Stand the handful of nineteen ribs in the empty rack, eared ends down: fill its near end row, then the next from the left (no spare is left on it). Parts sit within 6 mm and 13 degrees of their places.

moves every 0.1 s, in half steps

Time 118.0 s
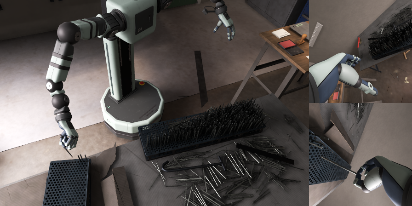C550 R415728379466560427589496455000t515531591i516544592m506537556r492535549e417647469 L598689537499600500426499568081t513510603i518411604m503411605r489410602e571627619

R503558508500500496500
R507556513
R507548515t501504499i501496497
R507536513
R505522509
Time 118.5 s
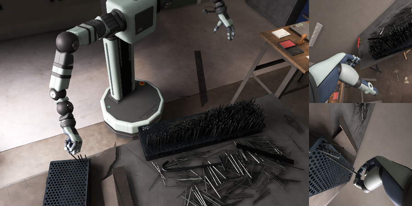C550 R416741381467560427589495455000t515531591i516544592m506537556r492535549e414657466 L598689537499600500426499568081t513510603i518411604m503411605r489410602e571627619

R503510506
R501506506
hold
R500500504
hold
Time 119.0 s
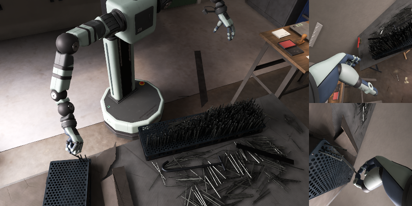C550 R416743382467560427589495455000t515531592i516543591m506537556r492535549e414658466 L598689537499600500426499568081t513510603i518411604m503411605r489410602e571627619

R500498502
hold
Rt500504497i500498500
hold
hold
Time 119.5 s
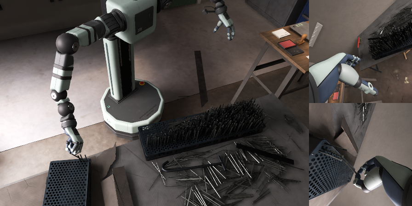C550 R416743381467560427589495455000t515531592i516543591m506537556r492535549e414659466 L598689537499600500426499568081t513510603i518411604m503411605r489410602e571627619

R500496498500498504500
R501492494499498508500
R503490492499498510500
R503492492501500512500
R503492490501500512500
